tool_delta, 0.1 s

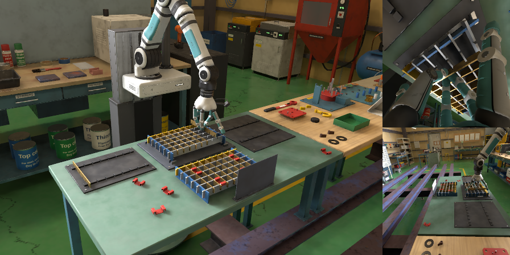R 75 629 1410, -6 100 -3, -80 -6 -59, 3, tips 0 -7 147, 102 -34 138, 7 8 148, -6 8 147, -95 -31 142. Base. Camera 703, 1 41 91, 100 -3 0

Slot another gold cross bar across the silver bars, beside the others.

R500502500500500500497t500506497i501500499m497496497r504495496l500500500 B500500500
